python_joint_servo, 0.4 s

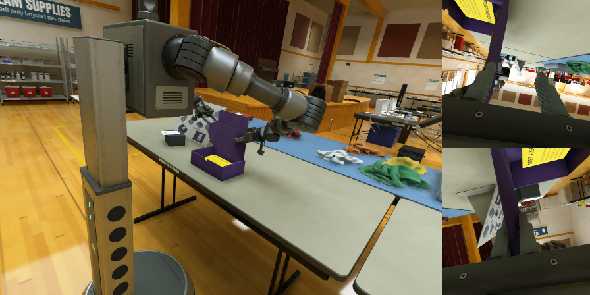R joints 67 39 -96 92 -23 26 51, 515 -73 973, -4 89 -45, -100 -5 0, 10. L joints 67 49 -88 86 -33 36 46, 554 183 1001, 3 -89 -45, 100 4 -1, 56. Torso joints 846. Base. Camera -341 -809 1319, 66 67 -33, 73 -67 11
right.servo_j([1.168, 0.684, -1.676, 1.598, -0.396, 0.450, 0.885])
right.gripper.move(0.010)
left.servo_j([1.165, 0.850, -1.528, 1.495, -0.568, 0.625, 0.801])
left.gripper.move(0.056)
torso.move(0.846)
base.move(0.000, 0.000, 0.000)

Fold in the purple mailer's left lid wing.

right.servo_j([1.167, 0.685, -1.677, 1.598, -0.394, 0.444, 0.884])
right.gripper.move(0.000)
left.servo_j([1.082, 0.867, -1.544, 1.606, -0.487, 0.514, 0.805])
